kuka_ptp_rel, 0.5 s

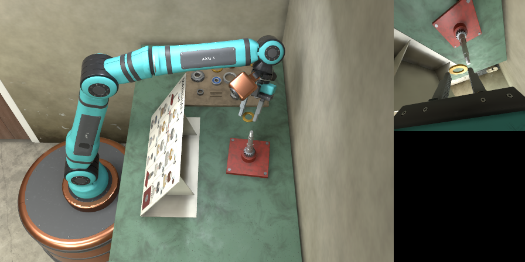R joints -7 15 73 -34 110 115, 747 -38 221, -26 -56 -78, 91 -42 0, 40. Base. Camera 653 -892 1399, -5 55 -83, 100 4 -4

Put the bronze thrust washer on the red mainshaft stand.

PTP_REL {A1 2.21, A2 0.86, A3 0.16, A4 -0.33, A5 -1.96, A6 -1.04}
GRIP(30.3)
